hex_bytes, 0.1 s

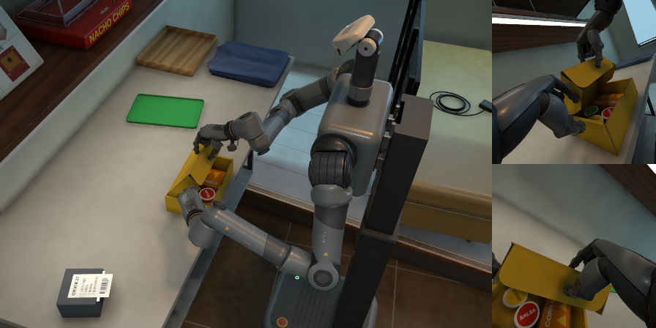R -116 1137 1211, -29 96 3, -84 -27 46, 18, tips 16 20 124, 25 65 126, 6 43 73, -13 40 65. L -139 1210 1058, -6 79 62, 46 57 -68, 24, tips 17 -18 124, 26 -74 125, 6 -44 75, -13 -41 67. Base. Camera 2205, 2 70 71, 100 -2 0

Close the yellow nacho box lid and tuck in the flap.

7EE7C682A75B843800F8280080080080080080080080080080080080080583B828800800800BE5800800800800800800800800800800800800800800800
